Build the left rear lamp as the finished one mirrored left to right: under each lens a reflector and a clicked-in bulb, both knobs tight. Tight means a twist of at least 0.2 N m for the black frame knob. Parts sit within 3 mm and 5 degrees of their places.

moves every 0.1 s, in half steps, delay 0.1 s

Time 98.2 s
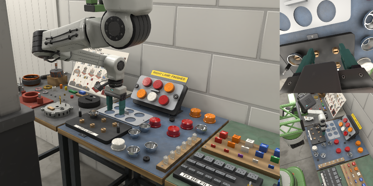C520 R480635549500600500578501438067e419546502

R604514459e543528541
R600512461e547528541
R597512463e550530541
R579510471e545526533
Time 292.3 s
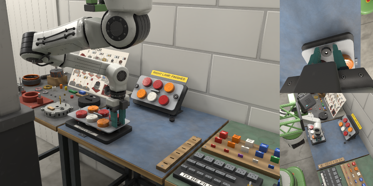C520 R479638524500600500448500415035e411549487

R500500500500388500500e503564452
R500500500500394500500
R500500500500434500500
R500500500499476502500
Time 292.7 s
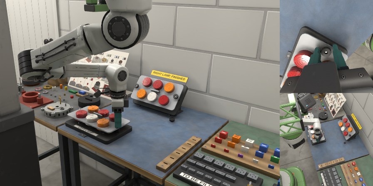C520 R479638524501600500515500401035e412560479

hold
hold
R500484500
R504468501
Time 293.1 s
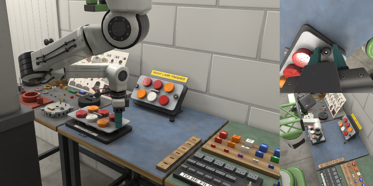C520 R479636524500600500517500401035e412560479

R521458512501494498500
R541460525502484497507
R564480538503476495500
R580504549504468493500
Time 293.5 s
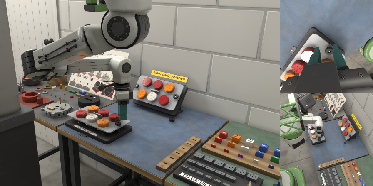C520 R487629529502600501527501404035e415561486

R589516554506466492500
R589518554506466492500
R589518554506464494500
R590518556506464494500
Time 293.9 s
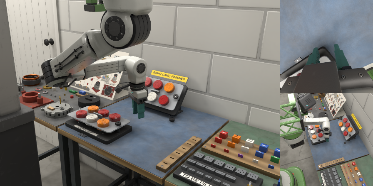C520 R506633541506600506551502414042e430572498

R589518554507466493500
R589518554506466492500
R588518556506464492500
R586518555507464493500e577520539
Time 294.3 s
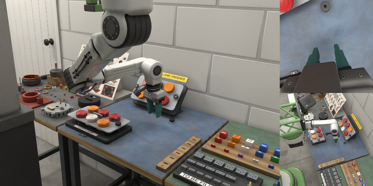C520 R525637552509599511571501430042e447580507

R581516552507468493500e572512536
R574512547507472493500
R553510536505478496500
R533506522504486498500
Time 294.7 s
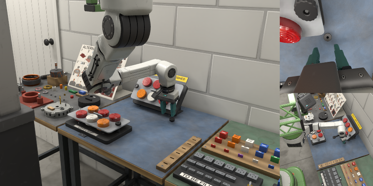C520 R541640562510598517585500447042e461582513

R514500512502494497500
hold
R499500502
R500500500
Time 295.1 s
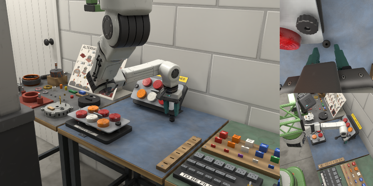C520 R543640563511598518586500449042e463582514

R500502500
R502510501
R502522504
R503534507
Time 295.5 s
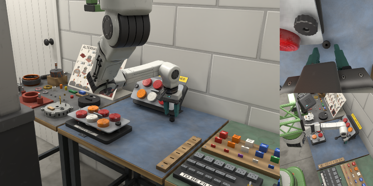C520 R543643564511598518586500449042e464583513

R504542508
R506536506
R502524504
R501510503
